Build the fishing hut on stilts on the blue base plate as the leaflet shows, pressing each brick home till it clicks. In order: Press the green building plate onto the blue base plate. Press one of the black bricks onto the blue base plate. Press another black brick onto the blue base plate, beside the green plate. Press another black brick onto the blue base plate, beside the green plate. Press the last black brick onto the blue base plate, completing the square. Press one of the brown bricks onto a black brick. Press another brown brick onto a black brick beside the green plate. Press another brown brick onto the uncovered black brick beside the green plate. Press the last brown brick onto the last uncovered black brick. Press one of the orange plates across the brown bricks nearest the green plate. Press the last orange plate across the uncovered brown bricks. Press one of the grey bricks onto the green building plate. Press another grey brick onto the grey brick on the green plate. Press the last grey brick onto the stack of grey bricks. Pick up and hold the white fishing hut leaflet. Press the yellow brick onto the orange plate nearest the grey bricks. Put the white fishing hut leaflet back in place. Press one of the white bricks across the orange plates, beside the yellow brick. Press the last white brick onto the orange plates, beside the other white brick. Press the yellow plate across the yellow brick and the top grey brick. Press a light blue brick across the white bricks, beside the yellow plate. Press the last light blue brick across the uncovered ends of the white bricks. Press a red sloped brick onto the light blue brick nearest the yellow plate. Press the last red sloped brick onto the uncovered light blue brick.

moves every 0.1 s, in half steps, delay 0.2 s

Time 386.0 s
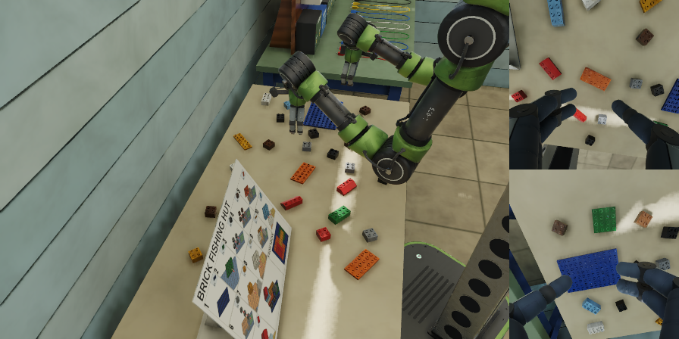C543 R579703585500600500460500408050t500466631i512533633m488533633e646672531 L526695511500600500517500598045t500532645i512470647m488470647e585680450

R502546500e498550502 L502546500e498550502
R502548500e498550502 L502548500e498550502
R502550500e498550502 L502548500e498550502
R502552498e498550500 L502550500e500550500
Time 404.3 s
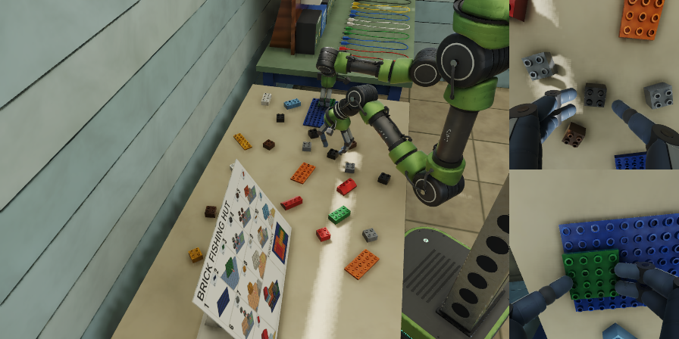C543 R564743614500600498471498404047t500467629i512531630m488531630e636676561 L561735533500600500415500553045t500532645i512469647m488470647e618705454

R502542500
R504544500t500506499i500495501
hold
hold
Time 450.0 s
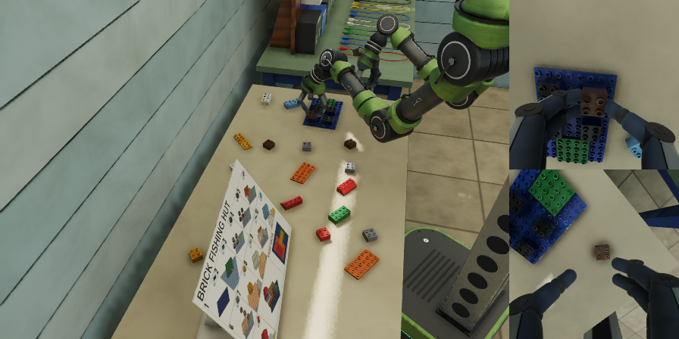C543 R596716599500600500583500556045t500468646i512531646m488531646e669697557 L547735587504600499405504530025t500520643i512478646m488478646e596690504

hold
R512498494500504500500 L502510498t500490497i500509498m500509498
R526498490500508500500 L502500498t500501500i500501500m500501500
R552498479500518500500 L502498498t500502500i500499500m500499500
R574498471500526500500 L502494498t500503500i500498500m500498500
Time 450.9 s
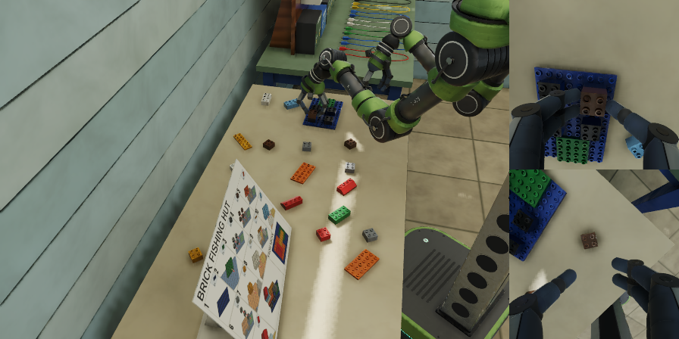C543 R610716594500600500592500540045t500468646i512531646m488531646e682703547 L547733587504600499405505530033t500524643i512474646m488474646e596690505

R546500481500516500500 L430456473498438502500t500504501
R530502488 L420472469498420504500i500499501
R516502492500504498500 L418486469498414504500
L426492471498420506500
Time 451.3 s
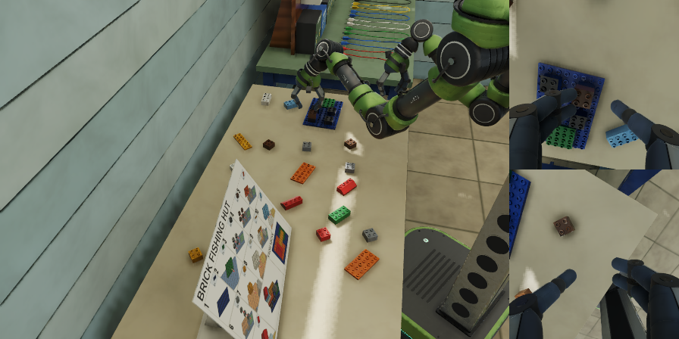C543 R621716589499600500596501526045t500468646i512531646m488531646e690705540 L538725584504600499400504504044t500531645i512470646m488469647e590686509

L434494473498432504500
L444496477500446504500
L456496483500462502500
L470498486500474502500
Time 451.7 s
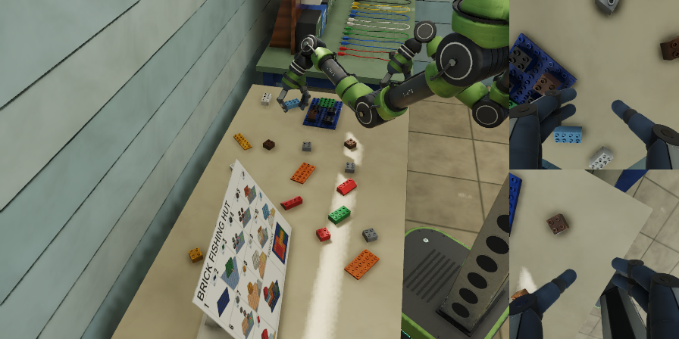C543 R622716589500600500597500525045t500468646i512531646m488531646e691705540 L525724579501600500409501458045t500531645i512469647m488469647e583679513

L484498490
hold
hold
hold
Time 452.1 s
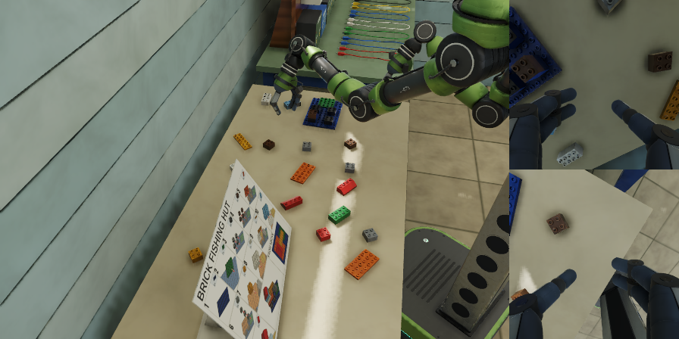C543 R622716589500600500597500525045t500468646i512531646m488531646e690705540 L519724577500600500417500444045t500531645i512469647m488469647e580677514

B500499501
B501491510
L502500500 B503477526
B505462543
B506451554
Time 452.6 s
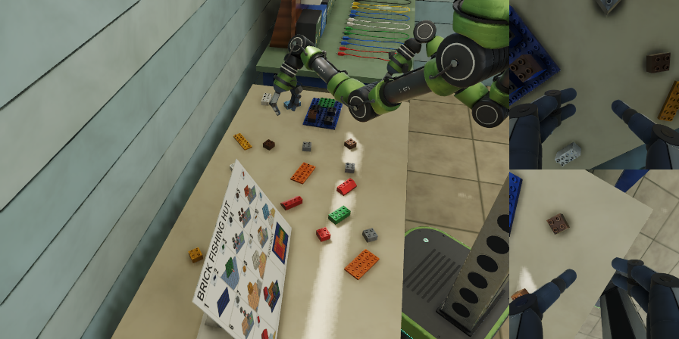C543 R621716589500600500596499527045t500468646i512531646m488531646e691705543 L519724575501600500418501443045t500531645i512469647m488469647e582677514

B507446560
B508447560
B507454552
B504466539
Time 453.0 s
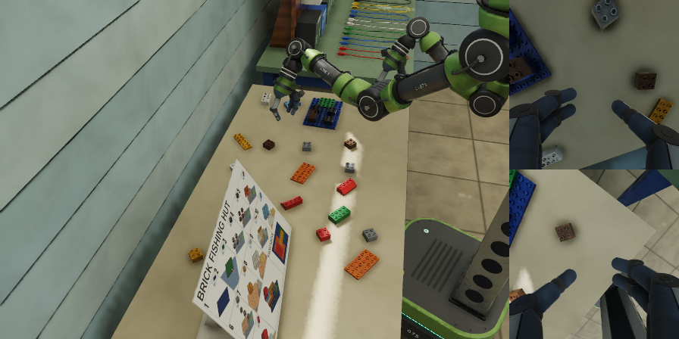C543 R618716597500600500590500543045t500468646i512531646m488531646e694705563 L519724567500600500428500430045t500531645i512469647m488469647e591677516

B502482521
hold
hold
hold
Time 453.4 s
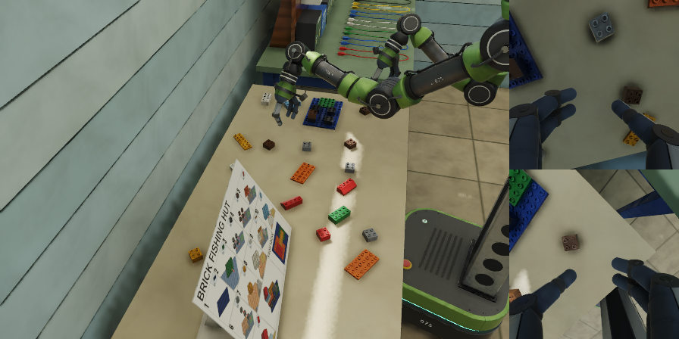C543 R614716601500600500586500551045t500468646i512531646m488531646e694705572 L519724562500600500435500424045t500531645i512469647m488469647e595677517

hold
hold
hold
hold
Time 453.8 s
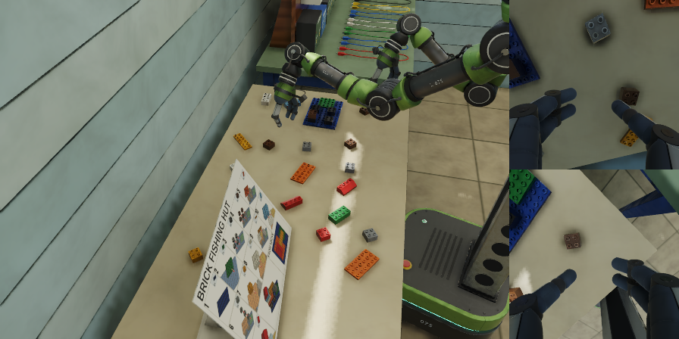C543 R614716600500600500586500551045t500468646i512531646m488531646e694705572 L519724561500600500435500424045t500531645i512469647m488469647e594677517

hold
R498500498 L500498496
R490510498500498500500 L488502488
R476522498 L474506476
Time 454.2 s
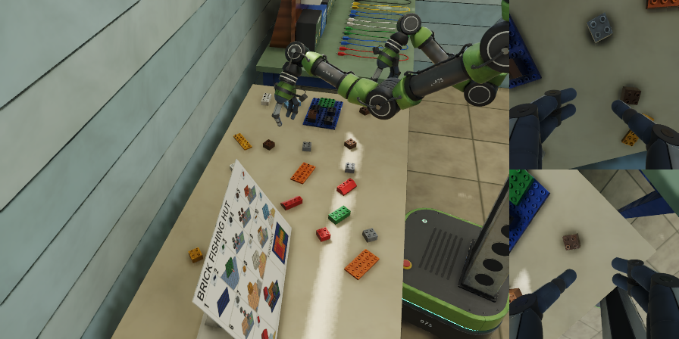C543 R614716600500600500586500551045t500468646i512531646m488531646e694705572 L519724561500600500435500424045t500531645i512469647m488469647e594677517

R454544497500494500500 L449516457
R438562495500490500500 L431526443
R440572495500490500500 L429536443500502500500
R454568497500492502500 L443542455
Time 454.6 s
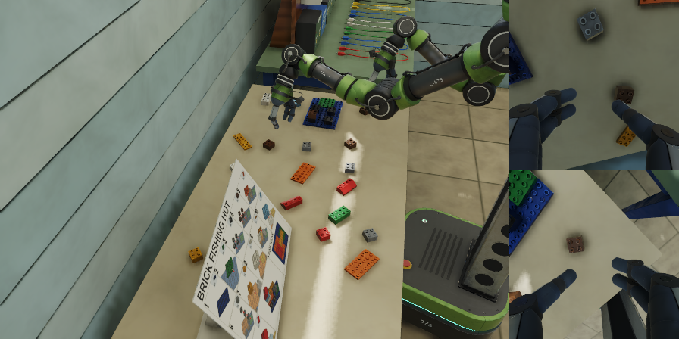C543 R609722600500600500585500553045t500468646i512531646m488531646e691704573 L513726556500600500435500424045t500531645i512469647m488469647e590675515

R476554498 L468540472502502502500
R492538498 L488532486
R500520498 L500518496
hold
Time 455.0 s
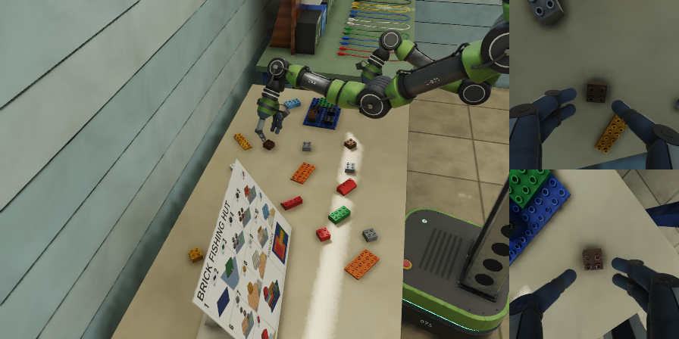C543 R601733600501600500582500557045t500468646i512531646m488531646e689704573 L503733549501600500434501424045t500531645i512469647m488469647e586673513

hold
hold
L504512500
L504526500498498500500
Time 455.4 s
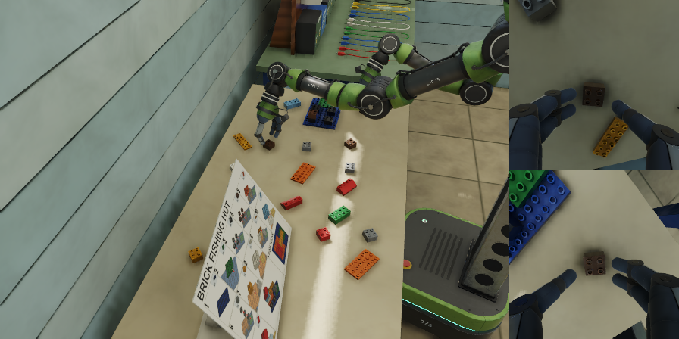C543 R601735600500600500582500557045t500468646i512531646m488531646e690704573 L503735549500600501434501424045t500531645i512469647m488469647e586673513

L504530500
L502524500
L502512500
hold
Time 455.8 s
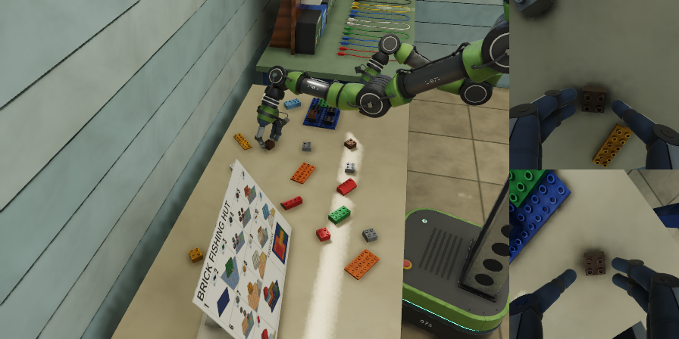C543 R601735600500600500582500557045t500468646i512531646m488531646e690704573 L503740549500600500435500424045t500531645i512469647m488469647e585672514

hold
L502498498
hold
Lt500497501i500505500m500505500
Lt500489501i500512500m500512500
Lt500491500i500508500m500508500
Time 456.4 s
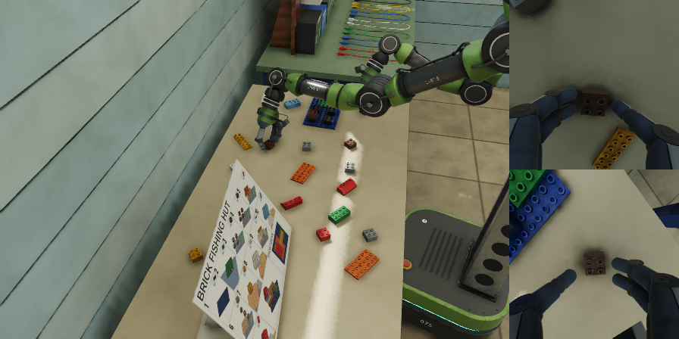C543 R601735600500600500582500557045t500468646i512531646m488531646e690704573 L503741549500600500435500424044t500531645i512470647m488470647e585671514

Lt500493498i500506499m500506499
Lt500486495i500512496m500511496
Lt500480492i500517494m500517494
L502496500t500480492i500517494m500517494
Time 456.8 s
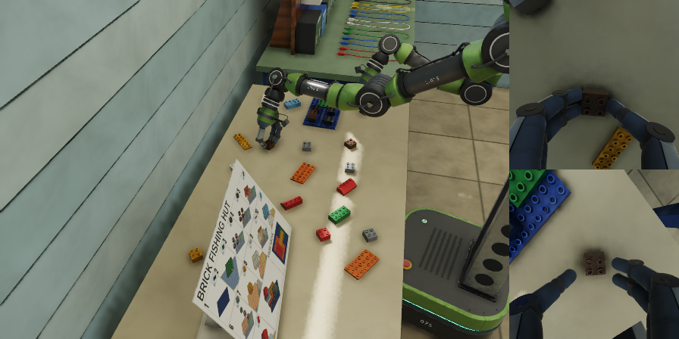C543 R601735600500600500582500557045t500468646i512531646m488531646e690704573 L503741549500600500435500424028t500523645i512478647m488478646e585671514

L502484500t500480492i500517494m500517494
L506468504500502500500
L524452522500510500500i500518494
L547446547500522500500
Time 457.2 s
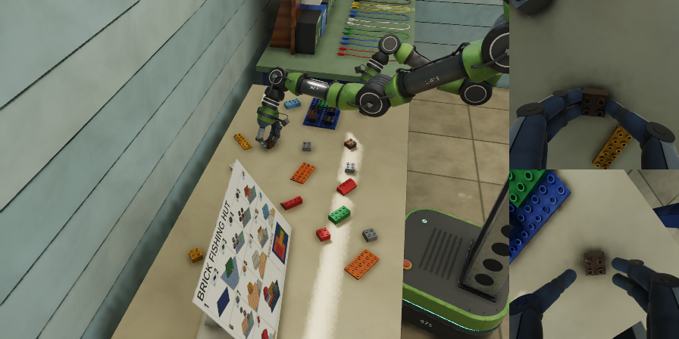C543 R601735600500600500582500557045t500468646i512531646m488531646e690704573 L503738549500600500435500424026t500521644i512479646m488478646e586672514

L571452573500538498500
L585462591500552498500
L595472599500564496500
L597478601500570496500
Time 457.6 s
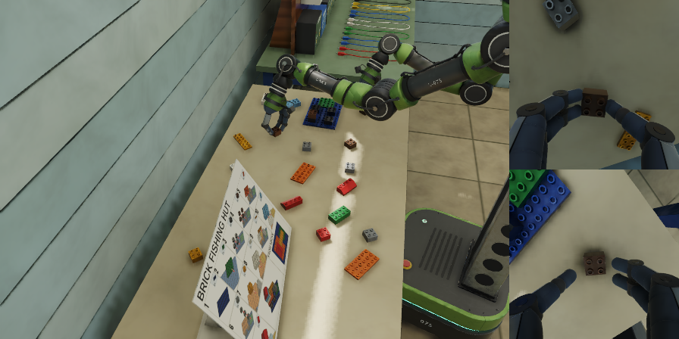C543 R601735600500600500582500557045t500468646i512531646m488531646e690704573 L514730561501600500421500439026t500521644i512479646m488478646e594677516

L595480601500572496500
L595482603502572496500
L595482603502572496500
L595484601502570496500
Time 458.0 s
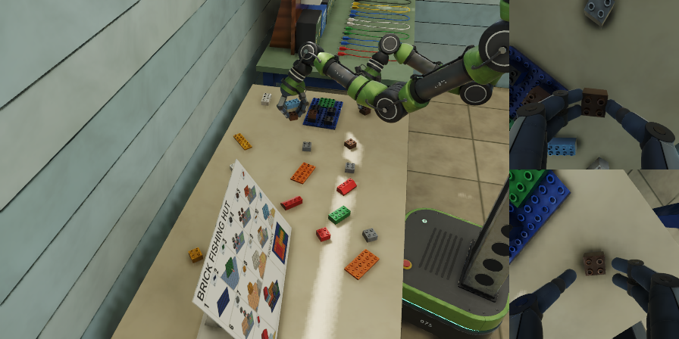C543 R601735600500600500582500557045t500468646i512531646m488531646e690704573 L531726579502600499402502478026t500521644i512479646m488478646e603682520

L589490595502562496500
L581500585504554496500
L559520563504540496500
L539536539504528498500
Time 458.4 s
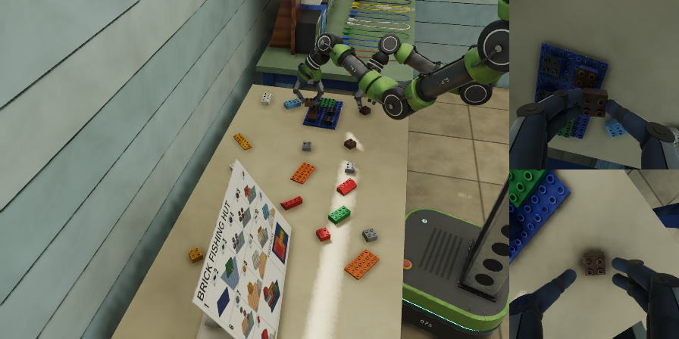C543 R601735600500600500582500557045t500468646i512531646m488531646e690704573 L547725597504600498402504518026t500521644i512479646m488478646e610682524

L520540518
L508532506502506500500
L502518500
hold
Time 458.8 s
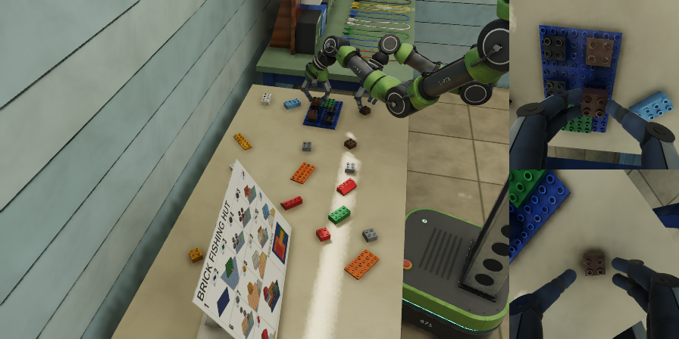C543 R601735600500600500582500557045t500468646i512531646m488531646e690704573 L552731602505600498405505530026t500521644i512479646m488478646e612682525

hold
hold
L502504498
L502510498498500500500
L500512498
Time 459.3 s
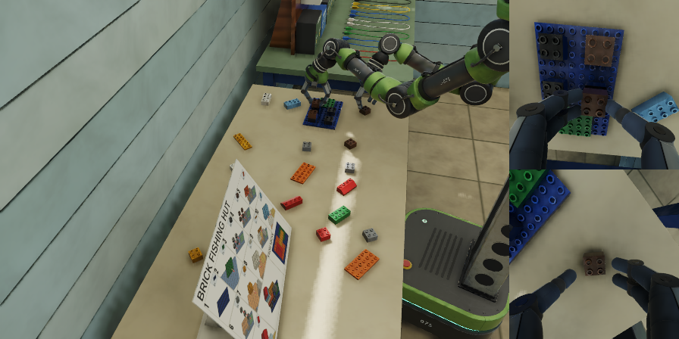C543 R601735600500600500582500557045t500468646i512531646m488531646e690704573 L552733602505600499405505530026t500521644i512479646m488478646e612683525

hold
L500504496
hold
L504502494
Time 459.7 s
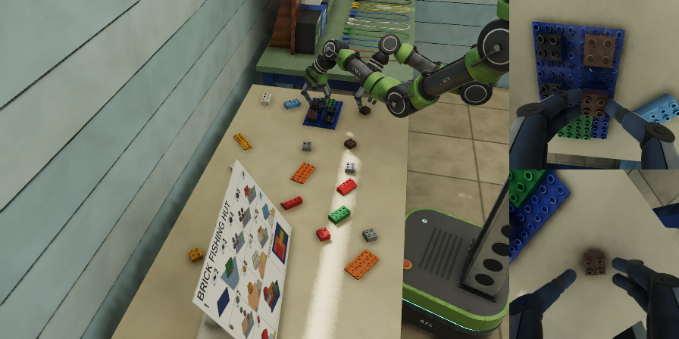C543 R601735600500600500582500557045t500468646i512531646m488531646e690704573 L552734602505600498405505530026t500521644i512479646m488478646e612682525

L504502496
L506504498
L504504502
L502502502
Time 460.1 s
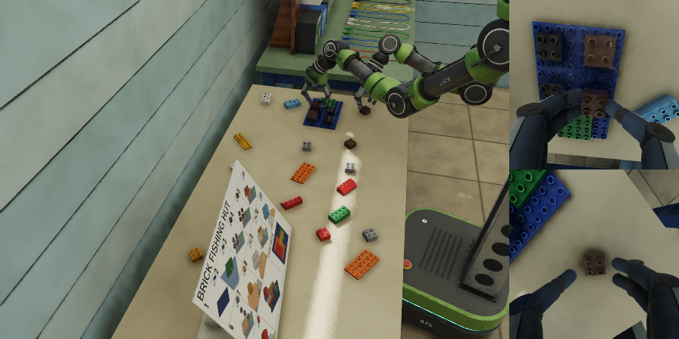C543 R601735600500600500582500557045t500468646i512531646m488531646e690704573 L552734602505600498405505530026t500521644i512479646m488479646e612682525

L500502502
L500504500t500481493i500519493m500518494
L500506496
L502514496
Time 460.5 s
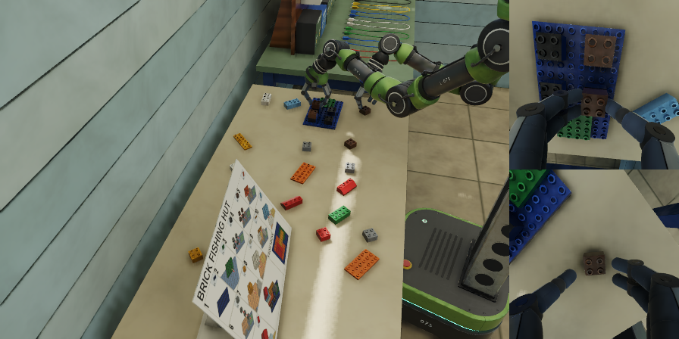C543 R601735600500600500582500557045t500468646i512531646m488531646e690704573 L552734603505600498405505530026t500521644i512479646m488478646e612682525

L502520496
L502524496
R500500500 L502524496
hold
Lt500480492i500518494
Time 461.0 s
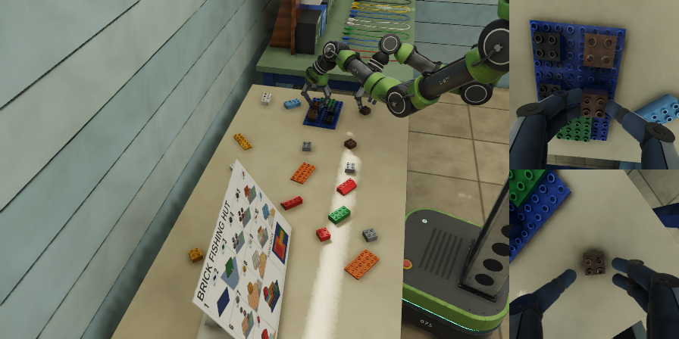C543 R601735600500600500582500557045t500468646i512531646m488531646e690704573 L552735603504600498405505531025t500521644i512479646m488478646e612682525

hold
hold
R500514500
R500528500
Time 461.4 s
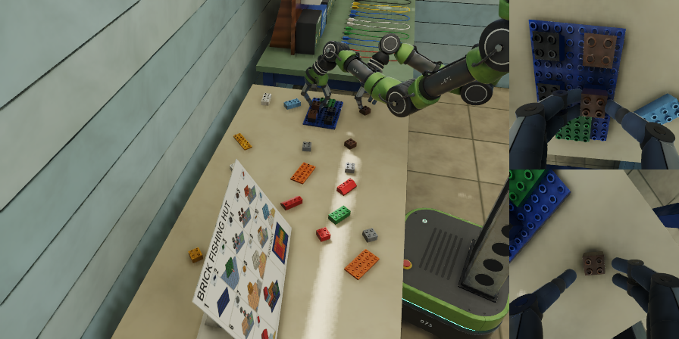C543 R601735600500600500582500557045t500468646i512531646m488531646e689704573 L552735603504600498405505531025t500520644i512478646m488478646e612682525

R500532500
R500526500
R500514500
hold
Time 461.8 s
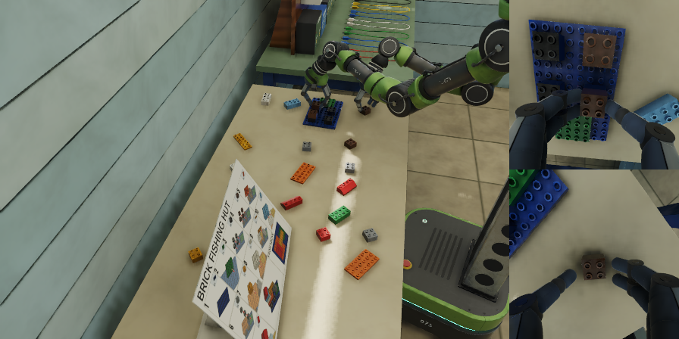C543 R601739600500600500582500557045t500468646i512531646m488531646e691704573 L552735603504600498405505531025t500520643i512478646m488478646e612682525

R498502500
hold
hold
hold
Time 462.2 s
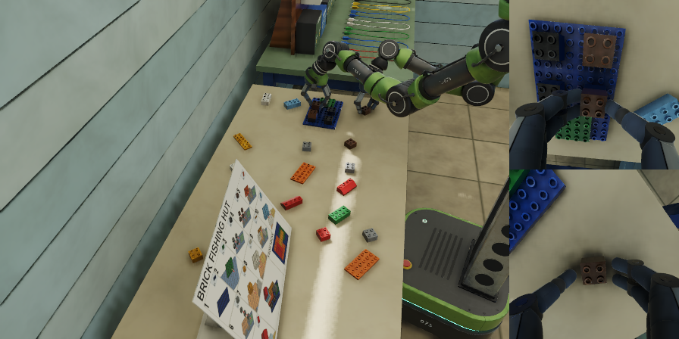C543 R601741600500600500582500557045t500468646i512531646m488531646e691704573 L552735603504600498405505531025t500520643i512478646m488478646e612682525

hold
hold
R498500500
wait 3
Rt500504500i500496500m500496500 L502512496t500485495i500514496m500514496
Rt500512500i500488500m500489500 L504502496t500495499i500505499m500505499
Rm500489500 L502500496t500501500i500499500m500499500
Rt500506498i500496499m500496499 L504496494t500502500i500498500m500498500
